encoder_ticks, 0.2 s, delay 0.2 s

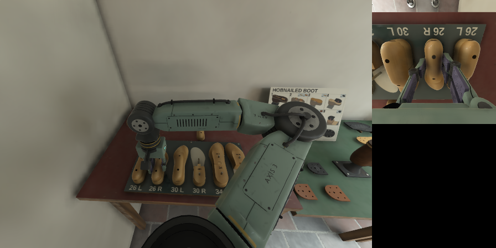R joints 49 107 -75 138 113 -87 91, 504 127 898, 0 0 -100, 1 100 0, 37. Torso joints 614. Base. Camera 240 3 1352, 76 3 -65, 4 -100 0
2604,3269,1199,3615,3334,1057,3086,37,614,0,0,2048

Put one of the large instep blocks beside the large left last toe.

2605,3267,1200,3615,3334,1058,3085,48,614,0,0,2048
